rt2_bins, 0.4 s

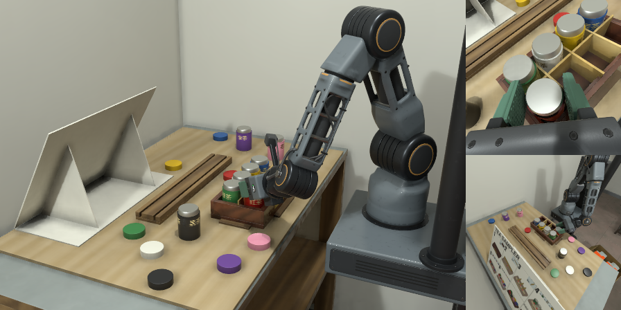R 374 142 897, 70 -54 -46, -61 -79 0, 50. Base. Camera -54 1205 1444, 39 -84 -38, -91 -41 0

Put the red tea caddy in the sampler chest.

0 128 128 129 127 127 128 77 128 128 128
